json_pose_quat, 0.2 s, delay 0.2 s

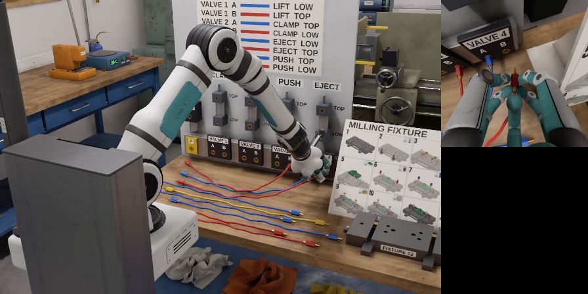R 722 -212 87, 64 -10 -76, -74 -34 -58, 21, tips 0 -25 147, 23 -7 147, 7 8 144, 12 -17 93, -9 -4 145. Base. Camera -719 -664 799, 81 45 -38, 47 -88 -3
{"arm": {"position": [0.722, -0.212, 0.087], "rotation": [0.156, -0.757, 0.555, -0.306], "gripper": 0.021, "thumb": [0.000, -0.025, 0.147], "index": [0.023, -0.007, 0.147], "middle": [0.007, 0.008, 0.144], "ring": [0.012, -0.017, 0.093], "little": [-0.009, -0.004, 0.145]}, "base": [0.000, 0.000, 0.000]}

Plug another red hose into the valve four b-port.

{"arm": {"position": [0.749, -0.217, 0.075], "rotation": [0.213, -0.805, 0.451, -0.321], "gripper": 0.006, "index": [0.023, -0.008, 0.146], "middle": [-0.001, 0.000, 0.138], "ring": [0.012, -0.017, 0.094], "little": [0.000, 0.002, 0.138]}}
